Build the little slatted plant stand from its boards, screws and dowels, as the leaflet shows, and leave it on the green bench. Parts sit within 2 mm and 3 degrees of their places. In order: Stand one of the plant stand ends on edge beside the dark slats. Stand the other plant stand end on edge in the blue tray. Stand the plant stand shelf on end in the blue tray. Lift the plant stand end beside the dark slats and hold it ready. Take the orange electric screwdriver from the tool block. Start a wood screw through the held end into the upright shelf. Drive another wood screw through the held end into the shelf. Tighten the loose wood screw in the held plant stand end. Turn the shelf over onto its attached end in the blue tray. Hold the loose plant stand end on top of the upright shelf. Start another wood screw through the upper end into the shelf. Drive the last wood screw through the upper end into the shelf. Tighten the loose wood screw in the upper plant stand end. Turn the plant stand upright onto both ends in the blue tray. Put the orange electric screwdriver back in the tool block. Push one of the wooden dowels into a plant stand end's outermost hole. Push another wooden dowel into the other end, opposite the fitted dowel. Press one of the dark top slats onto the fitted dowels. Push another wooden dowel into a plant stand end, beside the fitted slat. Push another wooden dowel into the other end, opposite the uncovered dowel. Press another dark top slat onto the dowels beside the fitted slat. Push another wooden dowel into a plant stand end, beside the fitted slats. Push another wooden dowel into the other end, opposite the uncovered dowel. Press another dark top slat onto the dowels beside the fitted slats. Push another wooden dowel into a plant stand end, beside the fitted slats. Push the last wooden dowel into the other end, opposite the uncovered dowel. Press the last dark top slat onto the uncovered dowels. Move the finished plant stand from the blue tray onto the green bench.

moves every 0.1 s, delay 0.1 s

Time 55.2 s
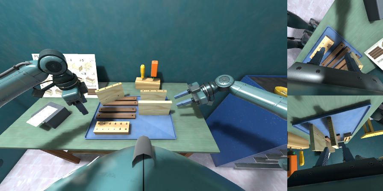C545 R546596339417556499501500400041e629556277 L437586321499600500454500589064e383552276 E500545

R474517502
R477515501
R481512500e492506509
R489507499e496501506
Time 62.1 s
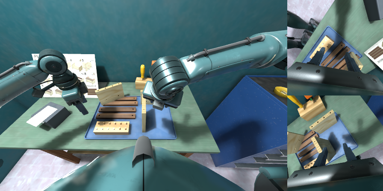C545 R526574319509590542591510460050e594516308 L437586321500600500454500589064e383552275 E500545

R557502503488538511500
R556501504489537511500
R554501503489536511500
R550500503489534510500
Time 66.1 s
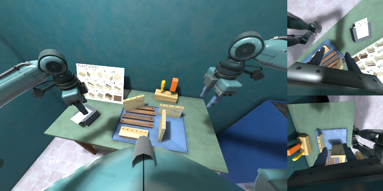C545 R573575322501600499501499400050e632527277 L438586321500600500454500589064e384552276 E500545

B502507518
B504515535
B506521548
B506522550
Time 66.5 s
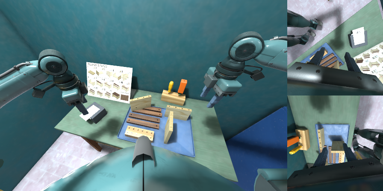C545 R573575322500600500501500400050e633528274 L437586321499600500454500589064e384552278 E500545

B504518542
B502510524
hold
hold
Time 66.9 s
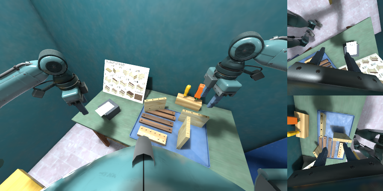C545 R573575322500600499501499400050e632527277 L438586321500600500454500589064e383552276 E500545

hold
hold
hold
hold
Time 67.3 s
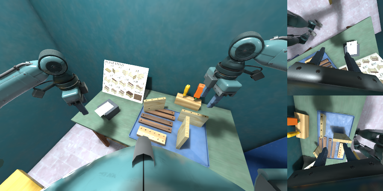C545 R573575322500600500501500400050e632527277 L438586321500600500454500589064e383552276 E500545

hold
R492503508500499500492
R482506517500498500500
R473510527500497500500
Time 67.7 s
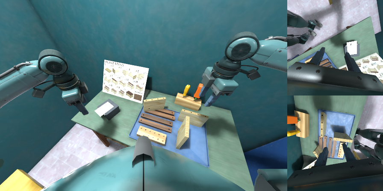C545 R570576325500600500502500400042e630527278 L438586321499600500454500589064e383552276 E500545

R466512535500496500500
R461514539500495500500
R459515541501495500500
R459515541501495500500e456502537
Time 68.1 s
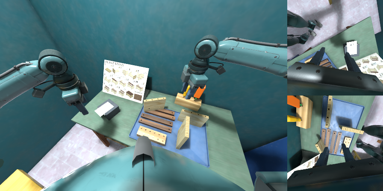C545 R553582342500600499509499400042e613528299 L438586321499600500454500589064e383552276 E500545

R459516541501495500500e454503533
R461522539501496501500e455510528
R465531535501496501500e457517523
R473542528e463521517
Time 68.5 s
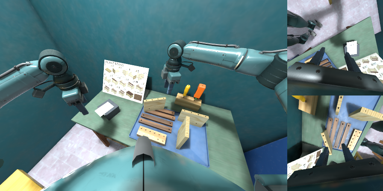C545 R536592359500600499516499401042e593532311 L438586321499600500454500589064e383552276 E500545

R479550522501499500500e468525512 Le500500500
R484551517501499500500e472526508
R487546514
R491534511
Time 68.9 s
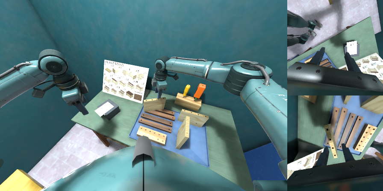C545 R528611366500600499518499402042e582541315 L438586321499600500454500589064e383552276 E500545

R494523507
R497512504
hold
hold
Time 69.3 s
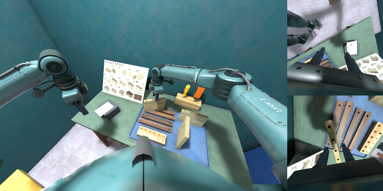C545 R526620368500600499518499402042e576547315 L438586321499600500454500589064e383552275 E500545

hold
R500499500500499500500
R500501500
R501508501
R501516502
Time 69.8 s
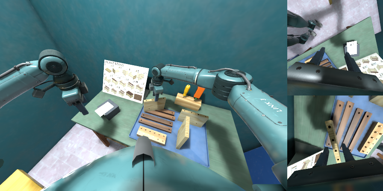C545 R526620368500600500518500402042e576547315 L438586321499600500454500589064e383552275 E500545

R501521501
R500523500
R500520500
R500516500
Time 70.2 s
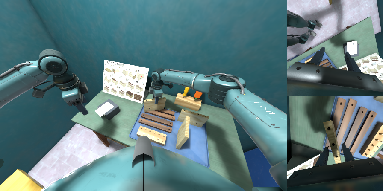C545 R526630369500600499519499402042e573553315 L438586321499600500454500589064e383552275 E500545

R500508500
hold
hold
R500500500500500500460
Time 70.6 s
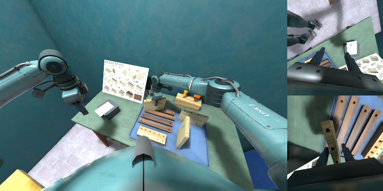C545 R526633369500600499519499402042e572555315 L438586321499600500454500589064e383552275 E500545

R500500501500500500460
R500500500500500500464
hold
R500500500
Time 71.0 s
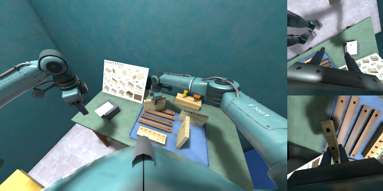C545 R526633369500600499519499402018e572555315 L438586321499600500454500589064e383552275 E500545

hold
hold
hold
R500489500
R500477500500501501500e507485503
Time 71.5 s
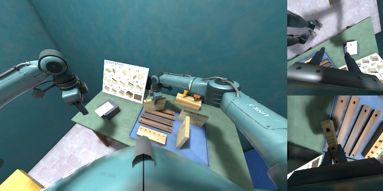C545 R526632369500600499519499402017e573554315 L438586321499600500454500589064e383552275 E500545

R501464497497505504500
R503456493493509508500
R504449489488514513500
R505445485484519517500e530485494
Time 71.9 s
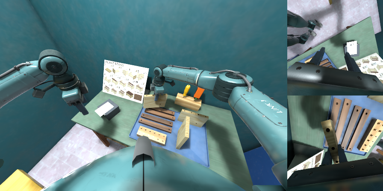C545 R527616367491599493509494401017e581546314 L438586321500600500454500589064e383552275 E500545

R505442485483522519500e532485492
R505441485483522520500
R507442482482522521500
R510448480481523521500
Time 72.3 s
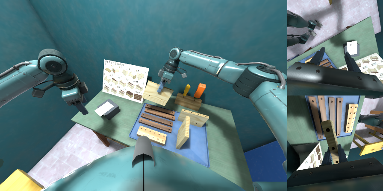C545 R529594361464591478485472405017e592542312 L438586321500600500454500589064e383552276 E500545

R511462480481524522500
R510476482480525523500e540514472
R511486483480525523500e539517467
R512490484480525523500e538518462
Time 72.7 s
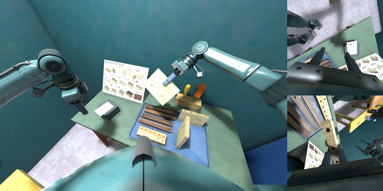C545 R534576352425562477468436431017e614547298 L438586321500600500454500589064e383552275 E500545

R514494483481524522500
R515497483481524522500
R516498484481524522500e528521450
R517499484482523521500e522521450
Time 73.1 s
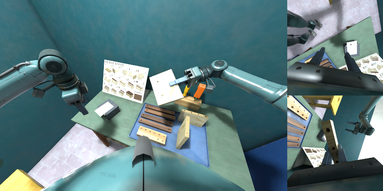C545 R540574344404529496474410465017e629555278 L438586321500600499454500589064e383552275 E500545

R516500486485520518500e517514455
R514500489487516515500e512509462
R511500491489513513500e507511468
R509501493491511511500e503514472
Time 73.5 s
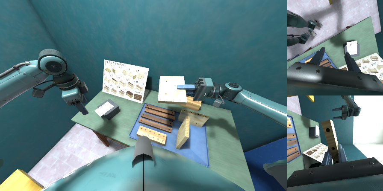C545 R545574339402508519490401490017e634559264 L438586321500600500454500589064e383552276 E500545

R506501495494508507500e500514479
R503500497
R500499499500500501500
hold
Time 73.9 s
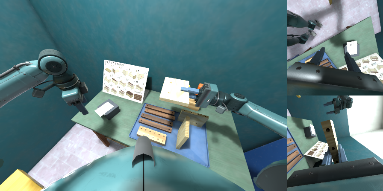C545 R548574337405500530500400500017e635564255 L438586321500600500454500589064e383552276 E500545

R500500500
B500499498
B499497489
B498494476
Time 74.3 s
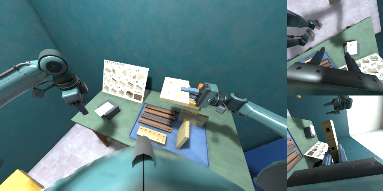C545 R548574337404500530500400500017e635564254 L438586321500600500454500589064e384552276 E500545

B496490462
B495487450
B494484440
B494482433
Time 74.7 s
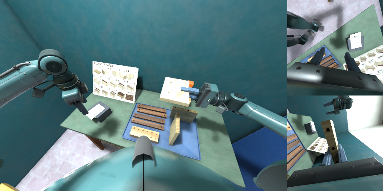C545 R548574337404500530500400500017e635564255 L438586321500600499454500589064e383552275 E500545

B494482429
B493482428
B493482430
B494483435
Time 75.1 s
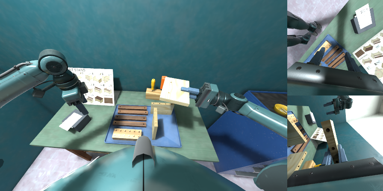C545 R548574337404500530500400500017e635564254 L438586321499600499454500589064e383552275 E500545

B494485442
B495488452
B497491465
B499494479
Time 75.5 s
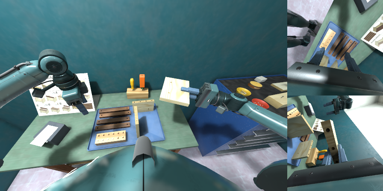C545 R548574337404500530500400500017e635564253 L437586321499600499454500589064e383552277 E500545

B500497491
B501498491
B504496479
B506492464
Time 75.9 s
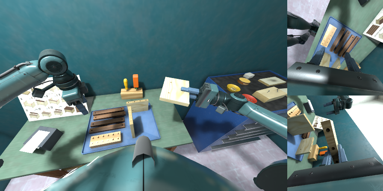C545 R548574337404500529500400500017e635564255 L438586321499600500454500589064e383552276 E500545

B508489451
R502500501500500501500 B510486441
B511485434
B512484430
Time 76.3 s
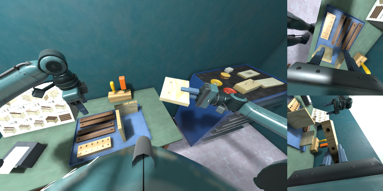C545 R548574337404500530500400500017e636564252 L438586321500600500454500589064e385552280 E500545

B512484428
B512484429
B511485434
B509486441
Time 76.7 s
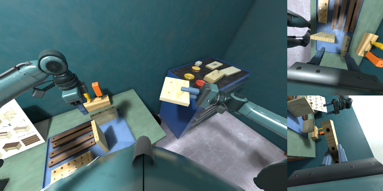C545 R548574337404500530500400500017e635564255 L438586321499600499454500589064e383552275 E500545

B508489451
B506492463
B504495477
B502498490
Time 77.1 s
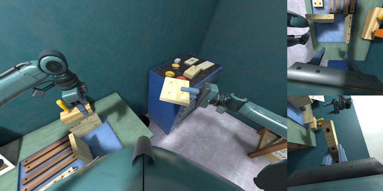C545 R548574337404499530501400500017e634564255 L437586321499600499454500589064e383552275 E500545

hold
hold
hold
hold
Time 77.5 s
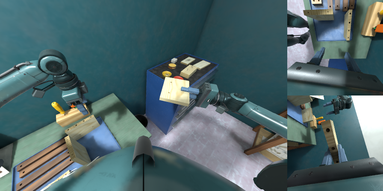C545 R548574337404500530500400500017e635564255 L438586321499600500454500589064e383552276 E500545

hold
L491501506500499500500
L481501513500498500500
L471502520500497500500
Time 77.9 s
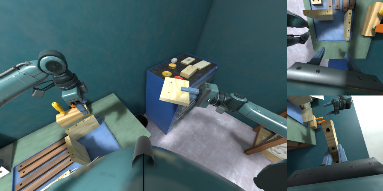C545 R548574337404499530500400500017e635564255 L435586323499600500453500588064e382551274 E500545

L463503526500496500500
L458503530500496500500
L455503532500496500500
L454504533500495501500
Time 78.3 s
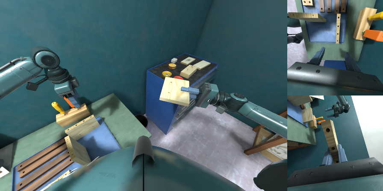C545 R548574337404500530500400500017e635564255 L421587332500600499449501586064e381551273 E500545

L454505533501495501500
L455508533501496501500
L457512532501496501500
L462517528
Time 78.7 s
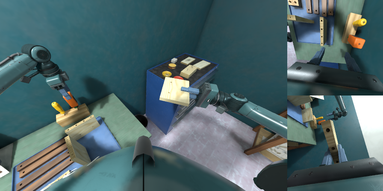C545 R548574337404500530500400500017e635564255 L398590348500600499442501582064e384551278 E500545

L468519524501498500500
L476516517
L484510512
L493504507500500501500
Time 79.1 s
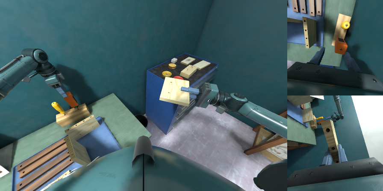C545 R548574337404500530500400500017e635564255 L385597357500600499440501580064e388552284 E500545

L498501502
hold
hold
hold
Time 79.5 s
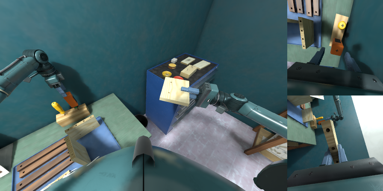C545 R548574337404500530500400500017e635564255 L384598358500600499440501580064e389552284 E500545

L498508502500501500500
L497516504500502500500
L498522503500502500500
L499526501
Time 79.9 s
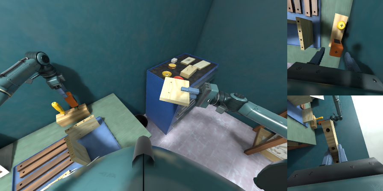C545 R548574337404500530500400500017e635564255 L383602359500600499442501581064e390554285 E500545

L500528499
L500527500
L500523500
L500518500e501502499
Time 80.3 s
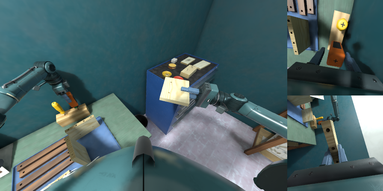C545 R548574337404500530500400500017e635564255 L383614359499600499442501581064e391558285 E500545

L500509500e500500499
hold
hold
hold
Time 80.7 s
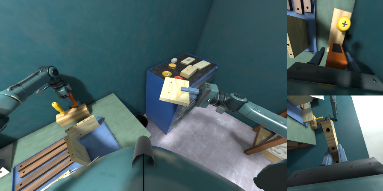C545 R548574337404500530500400500017e635564255 L382618359499600499442500581064e391558285 E500545

L500500500500500500460
L500500500500500500460
L500500500500500500460
L500500500500500500460
L500500500500500500460
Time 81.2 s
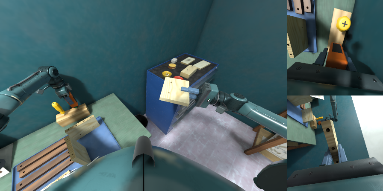C545 R548574337404500530500400500017e635564255 L382618359499600499442500581042e391558285 E500545

L500500500500500500490
L500500500500500500490
L500500500500500500490
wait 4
L500488500
L500475500
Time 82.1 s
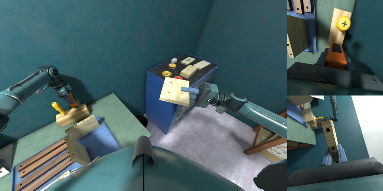C545 R548574337404500530500400500017e635564255 L383616359499600499442500582042e391558285 E500545

L500465500
L500462499
L500460500
L500458501
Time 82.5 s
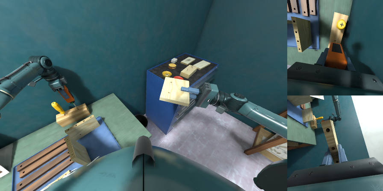C545 R548574337404500530500400500017e635564255 L383603359499600499442500581042e390554285 E500545

L500450500
L500442500500499500500
L500438500
L502437499500499500500
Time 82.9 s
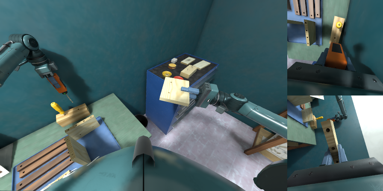C545 R548574337404500530500400500017e635564255 L383577359500600499441500581042e390543288 E500545

Re500500500 L510439496500498500500e503469505
L522445491500498501500e499465498
L538463484501497501500e492474490
L551481478500496500500e490487486
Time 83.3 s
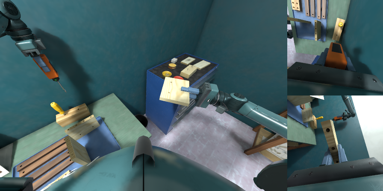C545 R548574337404499529501400500017e635564255 L392554355499600500438499579042e389530287 E500545

L557491476499496499500e494494492
L559494476500496499500e496491493
L560495476500497499500e499482495
L560495475499497499500e502476496
